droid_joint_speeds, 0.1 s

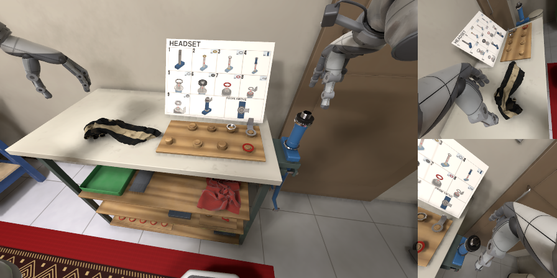R joints 134 82 -108 134 87 -74 89, 543 -237 208, 0 0 -100, 98 -21 0, 72, tips 9 -8 134, 18 112 135, 6 48 87, -11 43 71. L joints 52 96 -23 98 121 -81 -26, 554 481 177, 0 0 -100, -64 77 0, 81, tips 11 -2 134, 25 -100 136, 7 -100 135, -11 -100 131. Torso joints 481. Base. Head 5 42. Camera 137 8 390, 74 6 -67, 9 -100 0

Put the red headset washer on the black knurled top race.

[0.00, 0.00, 0.00, 0.00, 0.00, 0.00, 0.00, 0.29, 0.000, 0.000, 0.000, 0.000, 0.000, 0.000, 0.000, 0.000, 0.000, 0.000, 0.000, 0.000, 0.00, 0.00, 0.00, 0.00, 0.00, 0.00, 0.00, 0.22, 0.000, 0.000, 0.000, 0.000, 0.000, 0.000, 0.000, 0.000, 0.000, 0.000, 0.000, 0.000, 0.000, 0.000, 0.000, 0.00, 0.00, 0.00]
